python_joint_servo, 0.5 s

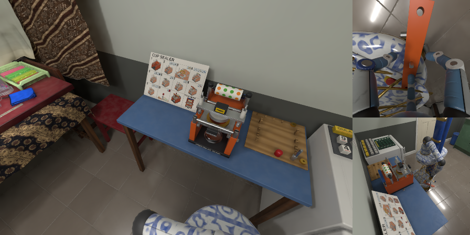R joints -87 112 -2 88 -6 -19 93, 85 223 287, 0 0 -100, 100 3 0, 67, tips 0 -42 146, 38 21 146, -33 19 147. Torso joints 454. Base. Camera 16 176 1480, 66 21 -72, 31 -95 0
arm.servo_j([-1.525, 1.953, -0.041, 1.529, -0.112, -0.339, 1.619])
arm.gripper.move(0.067)
arm.move_thumb(0.000, -0.042, 0.146)
arm.move_index(0.038, 0.021, 0.146)
arm.move_middle(-0.033, 0.019, 0.147)
torso.move(0.454)
base.move(0.000, 0.000, 0.000)

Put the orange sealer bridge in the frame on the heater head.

arm.servo_j([-1.532, 1.924, -0.043, 1.561, -0.117, -0.340, 1.608])
arm.gripper.move(0.069)
arm.move_thumb(0.000, -0.043, 0.146)
arm.move_index(0.036, 0.021, 0.146)
arm.move_middle(-0.036, 0.021, 0.147)
